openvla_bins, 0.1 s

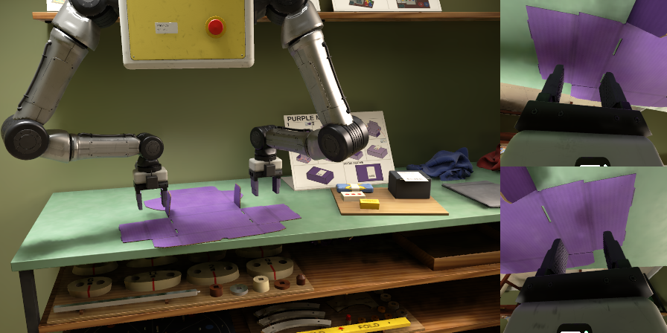R 50 76 1533, 1 97 25, 95 -9 31, 60. L -293 109 1421, 1 97 25, 95 -9 31, 60. Base. Camera 534, -1 -97 -25

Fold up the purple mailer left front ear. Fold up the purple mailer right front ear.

140 134 117 128 128 128 163 125 135 112 128 128 128 163 128 128 128
